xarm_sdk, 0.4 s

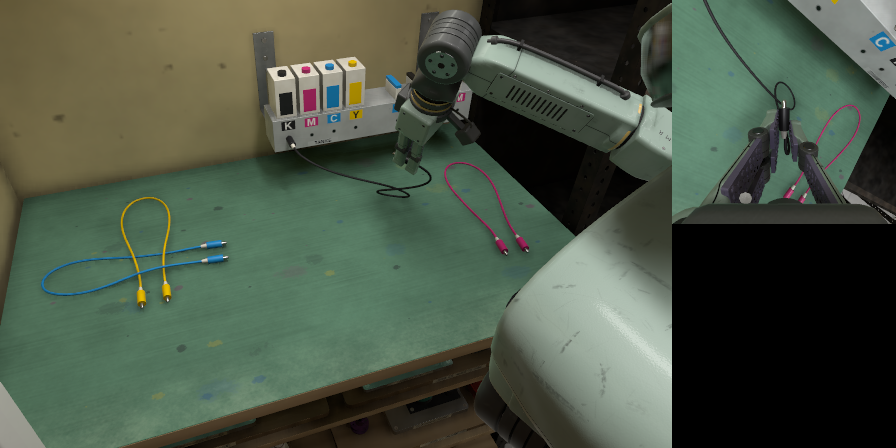R 657 -230 148, 36 -18 -92, 21 -94 27, 12. Base. Camera 128 339 628, 61 -47 -63, -61 -79 0
arm.set_servo_cartesian([656.7, -229.6, 147.7, 163.7, -17.5, 17.7])
arm.set_gripper_position(82)
base.move(0.0, 0.0, 0.0)

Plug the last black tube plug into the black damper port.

arm.set_servo_cartesian([682.1, -315.0, 150.0, 177.7, -10.8, -10.7])
arm.set_gripper_position(0)
base.move(0.1, 0.0, 0.0)
